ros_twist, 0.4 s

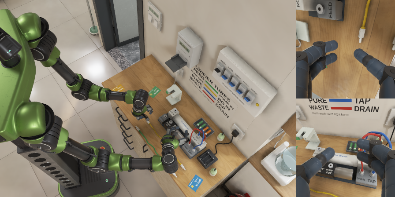R 673 -183 1135, 71 56 -42, 62 -78 0, 35, tips 0 -26 145, 12 26 146, -12 25 146. L 529 33 974, 39 17 -90, -83 -35 -43, 26, tips 0 22 146, 12 -20 146, -12 -21 147. Base. Camera 397 -701 2511, 9 48 -87, 98 -22 -1

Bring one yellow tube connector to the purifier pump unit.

right_twist: {linear: {x: 0.001, y: -0.002, z: -0.001}, angular: {x: 0.00, y: 0.00, z: 0.00}}
right_gripper: {position: 0.035}
right_thumb: {thumb_x: 0.000, thumb_y: 0.000, thumb_z: 0.000}
right_index: {index_x: 0.000, index_y: 0.000, index_z: 0.000}
right_middle: {middle_x: 0.000, middle_y: 0.000, middle_z: 0.000}
left_twist: {linear: {x: 0.010, y: -0.016, z: -0.034}, angular: {x: -0.10, y: 0.18, z: 0.00}}
left_gripper: {position: 0.026}
left_thumb: {thumb_x: 0.000, thumb_y: 0.000, thumb_z: 0.000}
left_index: {index_x: 0.000, index_y: 0.000, index_z: 0.000}
left_middle: {middle_x: 0.000, middle_y: 0.000, middle_z: 0.000}
cmd_vel: {linear: {x: -0.001, y: 0.001}, angular: {z: 0.001}}
